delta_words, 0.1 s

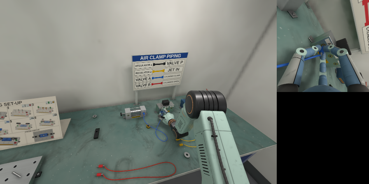R 202 627 643, -23 24 94, 82 -48 32, 9, tips 0 -14 147, 9 4 145, -12 7 147. Base. Head -13 33. Camera 1528, 0 55 83, 100 0 0

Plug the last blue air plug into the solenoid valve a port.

R left 1 down 1 away 3 close 9t500506497i495498498m509495495 B500500500
